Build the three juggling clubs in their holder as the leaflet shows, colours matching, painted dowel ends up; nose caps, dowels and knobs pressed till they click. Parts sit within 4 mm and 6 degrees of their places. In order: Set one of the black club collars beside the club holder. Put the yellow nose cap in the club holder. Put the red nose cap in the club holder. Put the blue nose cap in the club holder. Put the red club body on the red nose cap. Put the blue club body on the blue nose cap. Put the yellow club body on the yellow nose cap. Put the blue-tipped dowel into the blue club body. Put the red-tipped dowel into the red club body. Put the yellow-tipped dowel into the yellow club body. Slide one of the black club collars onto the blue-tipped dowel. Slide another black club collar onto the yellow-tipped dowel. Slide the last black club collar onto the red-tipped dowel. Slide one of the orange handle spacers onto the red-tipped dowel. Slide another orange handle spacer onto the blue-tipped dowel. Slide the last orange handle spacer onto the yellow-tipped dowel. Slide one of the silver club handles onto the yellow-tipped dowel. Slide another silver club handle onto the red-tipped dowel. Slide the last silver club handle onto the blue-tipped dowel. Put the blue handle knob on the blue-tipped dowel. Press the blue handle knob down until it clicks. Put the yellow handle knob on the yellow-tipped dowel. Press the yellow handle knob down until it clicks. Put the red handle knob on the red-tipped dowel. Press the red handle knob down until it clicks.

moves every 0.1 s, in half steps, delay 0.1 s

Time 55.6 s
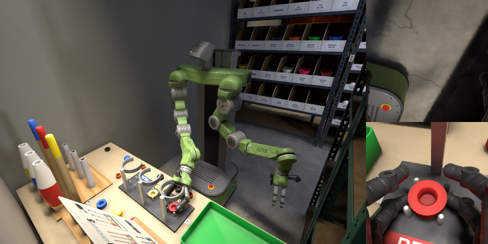C527 R480678387464547420409500541035t518474646i518525647m482527647r482473647e493657514 L617712428500600500466500406126t518574647i518426647m482426647r482574647e575663491

hold
hold
R501500502m500475492r500525491
R501506502r500526491
R501510502
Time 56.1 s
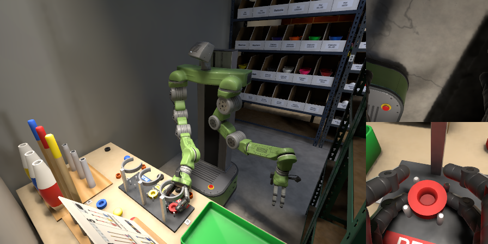C527 R480679387464547420409500541035t518474646i518525647m482527647r482473647e493658514 L617712428500600500466500406126t518574647i518426647m482426647r482574647e575663491

R499512503
R499516503m500474491
R499522503r500526491
R499526503r500527491
